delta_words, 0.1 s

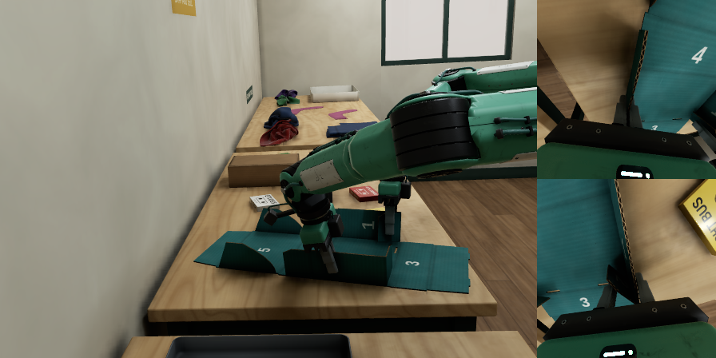R 277 476 1235, -2 100 -5, 35 6 94, 34. L 109 476 1028, 27 95 14, 32 -22 92, 2. Base. Camera 1316, -1 26 96, 100 5 0

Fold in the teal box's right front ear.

R left 21 away 9 tipnear 1 open 7 L right 2 down 10 tipnear 1 close 2 B500500500
